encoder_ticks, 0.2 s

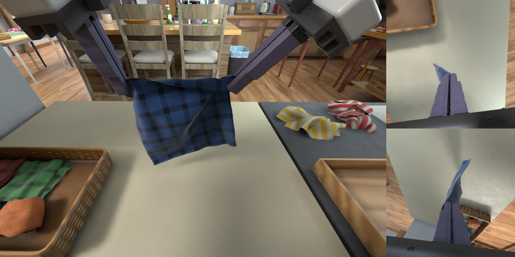R joints 133 48 -100 102 -47 70 -37, 432 -80 1050, 18 57 -80, -98 1 -21, 2. L joints 143 37 -105 100 123 -88 150, 433 135 1046, 27 -10 -96, 96 0 27, 2. Torso joints 194. Base. Head 0 40. Camera 155 0 1173, 77 0 -64, 0 -100 0
3561,2592,912,3214,1517,2844,1626,2,3673,2466,853,3181,3448,1044,3750,2,194,0,0,2048,2048,2502

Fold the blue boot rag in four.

3554,2598,913,3218,1519,2840,1621,0,3674,2464,852,3182,3448,1044,3751,0,194,0,0,2048,2048,2503
